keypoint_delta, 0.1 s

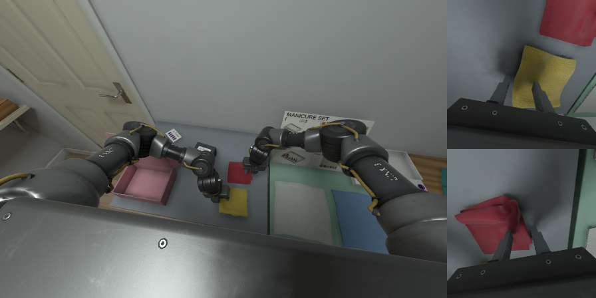R 146 752 352, -7 100 1, 99 7 -9, 38. L -9 744 209, 22 97 -3, 97 -22 -11, 46. Base. Head 8 56. Camera 782, 0 83 56, 100 0 0

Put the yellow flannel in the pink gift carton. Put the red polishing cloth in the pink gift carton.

R500500500 L502499500 B500500500 E500500
